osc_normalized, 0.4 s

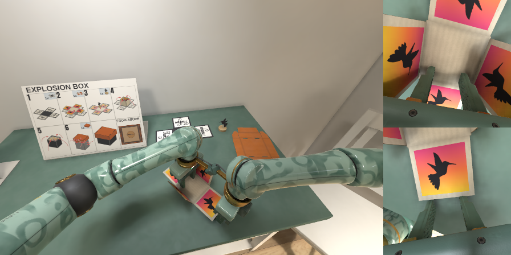R 348 -103 817, -1 11 -99, 75 -65 -8, 39. L 462 12 814, 1 1 -100, -71 70 0, 40. Base. Camera 171 -1 1325, 75 -1 -66, -1 -100 0

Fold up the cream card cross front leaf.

[0.038, 0.051, 0.147, 0.035, -0.199, -0.015, 0.28, 0.000, 0.000, 0.000, 0.000, 0.000, 0.000, 0.26, -0.001, 0.001, 0.001]
